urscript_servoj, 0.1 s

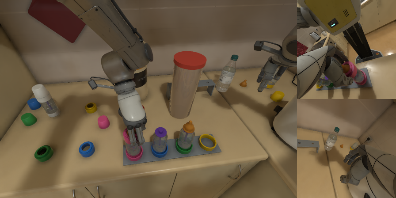R joints 121 104 -117 113 -108 75 -103, 513 -496 224, 0 0 -100, 70 -71 0, 45, tips 14 20 134, 26 81 136, 7 82 135, -11 44 71. L joints 137 19 -135 103 -164 -58 -138, 419 2 135, -1 0 -100, 94 33 0, 47, tips 13 -17 134, 26 -81 135, 6 -80 135, -12 -46 60. Torso joints 741. Base. Head -8 42. Camera 135 -15 546, 73 -10 -67, -14 -99 0
servoj([2.1072, 1.8173, -2.0402, 1.9705, -1.8772, 1.3040, -1.7958]) # right
rq_move(144) # right
set_thumb([0.014, 0.020, 0.134]) # right
set_index([0.026, 0.081, 0.136]) # right
set_middle([0.007, 0.082, 0.135]) # right
set_ring([-0.011, 0.044, 0.071]) # right
servoj([2.3843, 0.3236, -2.3529, 1.7909, -2.8600, -1.0185, -2.4006]) # left
rq_move(139) # left
set_thumb([0.013, -0.017, 0.134]) # left
set_index([0.026, -0.081, 0.135]) # left
set_middle([0.006, -0.080, 0.135]) # left
set_ring([-0.012, -0.046, 0.060]) # left
set_torso([0.741])
set_base([0.000, 0.000, 0.0000])
set_head([-0.1373, 0.7338])

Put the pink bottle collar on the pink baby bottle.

servoj([2.1081, 1.8179, -2.0395, 1.9703, -1.8765, 1.3052, -1.7968]) # right
set_thumb([0.013, 0.020, 0.134]) # right
set_index([0.026, 0.081, 0.135]) # right
set_middle([0.007, 0.081, 0.135]) # right
servoj([2.3916, 0.3248, -2.3520, 1.7950, -2.8608, -1.0174, -2.3963]) # left
rq_move(170) # left
set_thumb([0.013, -0.016, 0.134]) # left
set_index([0.025, -0.081, 0.135]) # left
set_middle([0.006, -0.080, 0.136]) # left
set_base([0.000, 0.000, 0.0003])
set_head([-0.1350, 0.7315])
